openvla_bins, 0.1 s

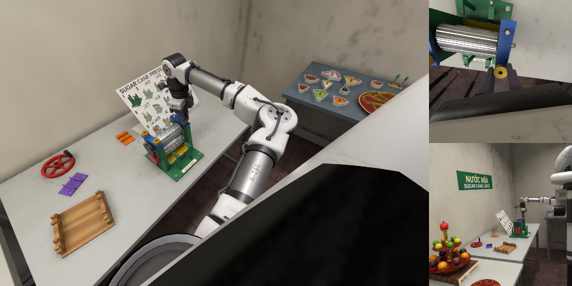R -126 -99 694, 0 66 75, 28 -72 63, 26. Base. Head -34 49. Camera 664, 0 -66 -75

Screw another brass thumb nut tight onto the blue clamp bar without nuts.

128 128 128 128 158 162 1 128 128 128 128 128
